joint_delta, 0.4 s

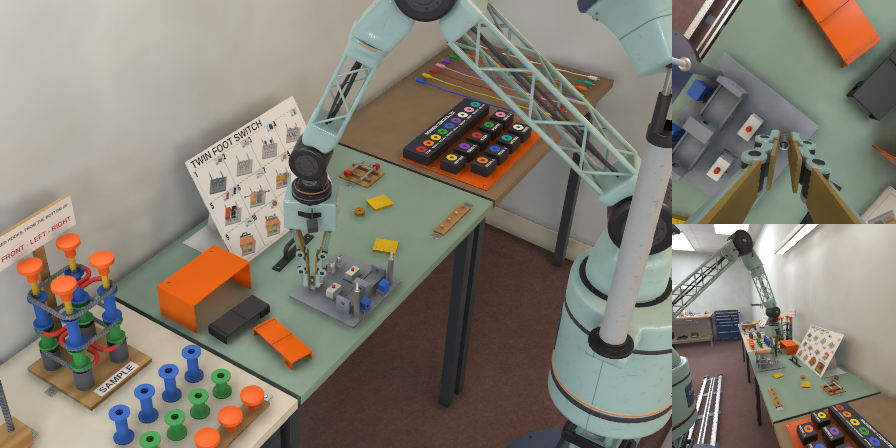R joints -22 43 114 0 23 -97, 680 265 54, 0 0 -100, 87 49 0, 14. Torso joints 154. Base. Camera -326 1623 1443, 46 -66 -59, -82 -57 1

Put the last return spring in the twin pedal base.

R500503501500496500497 B500500500
